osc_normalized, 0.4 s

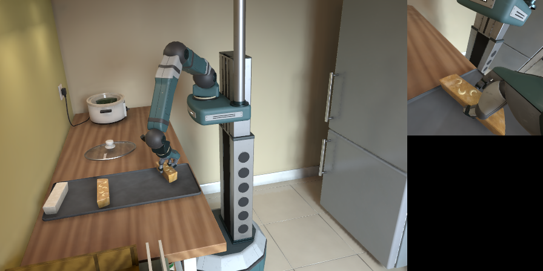R 317 310 40, 25 -28 -93, -90 -43 -10, 24, tips 15 20 124, 16 73 125, 6 43 64. Base. Camera 437 1579 711, -20 -90 -38, -97 24 -4

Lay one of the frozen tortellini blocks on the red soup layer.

[-0.003, 0.004, 0.483, 0.016, 0.007, 0.016, 0.80, 0.000, 0.000, 0.000, 0.000, 0.000, 0.000, 0.000, 0.006, -0.003, 0.000, 0.000, 0.000]
